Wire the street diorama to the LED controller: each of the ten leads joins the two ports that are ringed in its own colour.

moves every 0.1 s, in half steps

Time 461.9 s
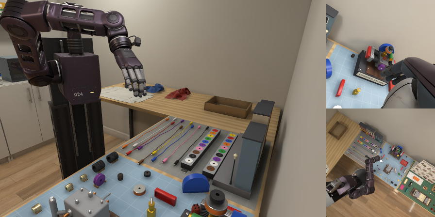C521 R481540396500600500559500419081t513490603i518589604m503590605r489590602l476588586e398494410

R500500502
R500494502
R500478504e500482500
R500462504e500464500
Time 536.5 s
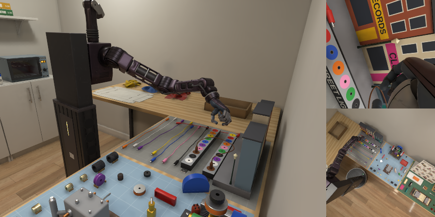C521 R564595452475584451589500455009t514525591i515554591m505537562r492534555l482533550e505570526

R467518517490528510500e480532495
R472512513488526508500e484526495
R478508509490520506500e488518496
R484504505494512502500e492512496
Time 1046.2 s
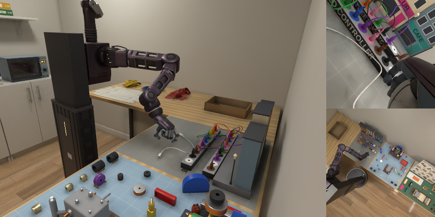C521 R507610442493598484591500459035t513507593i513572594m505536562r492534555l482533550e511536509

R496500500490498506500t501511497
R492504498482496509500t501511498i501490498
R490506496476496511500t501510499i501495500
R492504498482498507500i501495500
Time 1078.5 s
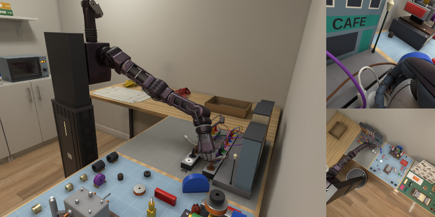C521 R554617416533594493479500402000t515533590i517541591m506538553r492535548l482535543e496565490

hold
Rr499501499
Ri501493496
hold
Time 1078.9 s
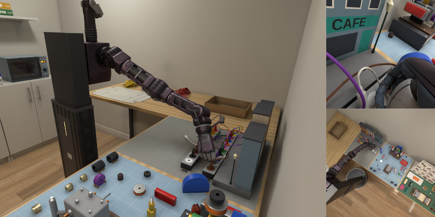C521 R554617415534594493479500402000t515533590i517541591m506538553r491536547l482535543e496565490

R498496502i501494496
R496492500t500503498i500499498m500499503r500500501l500500501
R494490500t500496500i499508500m500500505r500498505l500499502
R496488502t500492501i498512501m500498507r500498508l500499505
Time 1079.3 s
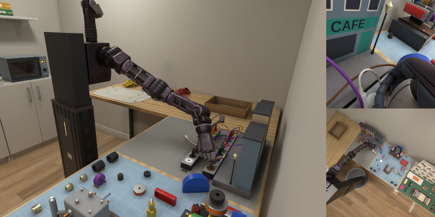C521 R554616415534594493479500402000t514532590i516544590m506537556r491534550l482534544e496565490

R496486502t500492501i498512501m500500504l500499504
R496480504t500495500i498511501
R496474504i499508500m500500502r500500502l500500501
R496474502i499507500m499500503l501500501
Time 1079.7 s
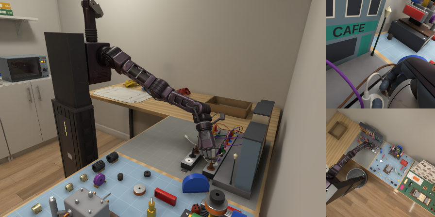C521 R554614416534594493479501402007t514525590i515553591m506537560r491534555l481534548e497565492

R496480500l501500501
Ri499505501
Rl500500501
hold
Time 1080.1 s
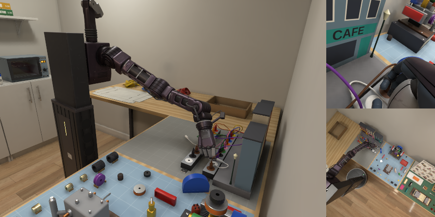C521 R554612416534594494479501402008t514525590i514555591m505536562r491534556l482533549e498565493

R496490500
Ri499503501
hold
Ri500502501
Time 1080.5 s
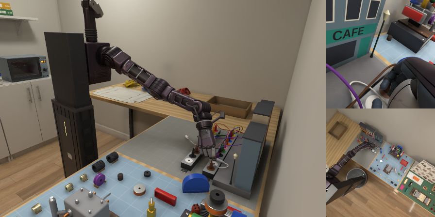C521 R554612416534594493479501402009t515525590i514556592m505536562r491534556l482533549e498565493

hold
Ri500501500
R494490500t500498500i500503500
R490490504
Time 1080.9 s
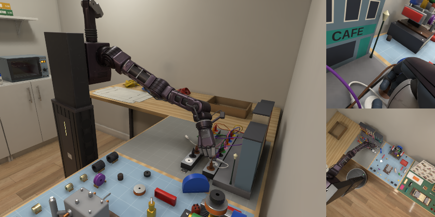C521 R554612416534594493479501402009t515525590i515555592m505536562r491534556l482533549e498565493

R484486509498498496500
R475478517496496494500i499503500
R471470521498490496500
R475460521500478506500i500500499e513500532
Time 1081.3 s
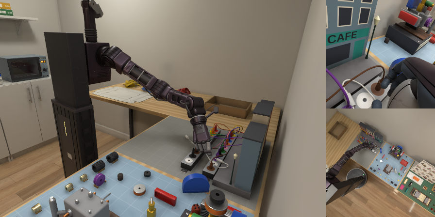C521 R549607419537593495484500401012t514523590i514558592m505536562r491534556l482533549e499569502

R484456513500468512500i500498499
R488458510500464514500i500498500
R490468510500462512500i500498500
R492482508500460512500
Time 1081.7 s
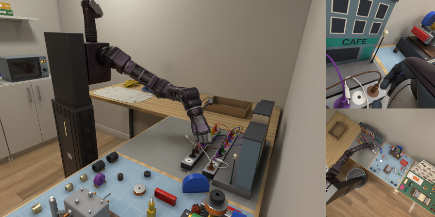C521 R547600421529596502507500400011t514523590i514557592m505536562r491534556l482533549e501567504

R494494506500460510500i500499500
R496500506498460508500
R496502506498462508500
R496502506498462508500
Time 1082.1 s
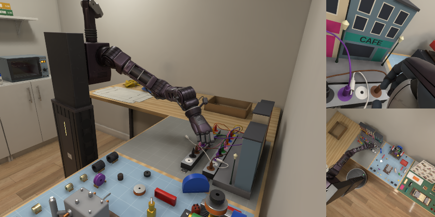C521 R546599422521597508536500407011t514523590i514556592m505536562r491534556l482533549e500567501

R498500506496460508500
R496500506496460508500
R496502506496460506500
R496502508494462506500
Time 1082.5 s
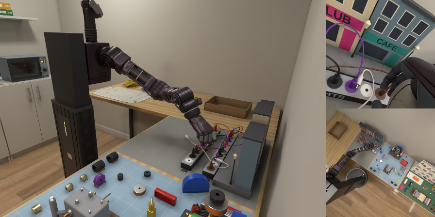C521 R545600423513599510561500421011t514523590i514556592m505536562r491534556l482533549e498568497

R496502508494462506500
R496502506494462506500
R498500506494466504500
R498500506496474504500
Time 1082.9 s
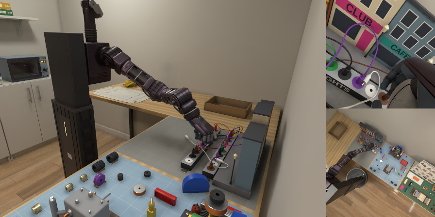C521 R545601424506599508580500441011t514523590i514556592m505536562r491534556l482533549e496568493

R498500504498484502500
hold
hold
R500502502496496500500
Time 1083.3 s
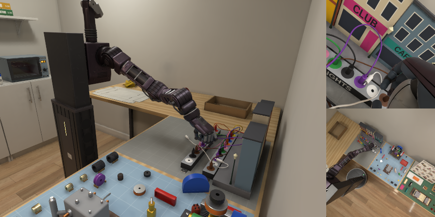C521 R545601424505600507585500447011t514523590i514556592m505536562r491534556l482533549e496568492

R502508500494490500500
R504516498490484498500
R506522496486478496500
R506526496482474495500
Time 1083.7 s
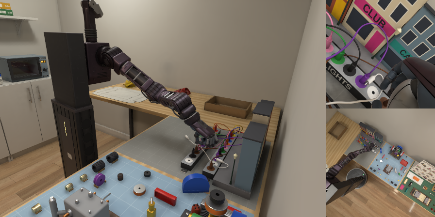C521 R546605423506600500591494459011t514523590i514556592m505536562r491534556l482533549e494569491

R506526494480472495500
R506530494482474493500
R504532496486476494500
R502532498490484496500
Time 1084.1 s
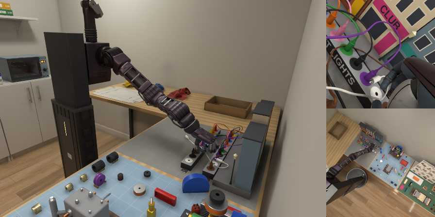C521 R547612421511599490597487478011t514523590i514556592m505536562r491534556l482533549e491572488

R500528500
R500518502
R500510504
hold
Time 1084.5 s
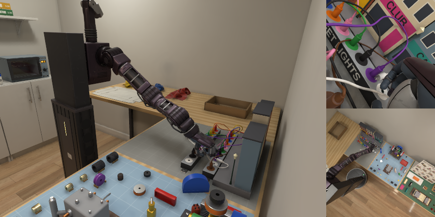C521 R548616421511599489597486479011t514523590i514556592m505536562r491534556l482533549e489573488

hold
R498498502
hold
Rt500504500i501495500l501499501
R500494502
R500490502t500504500i501495500
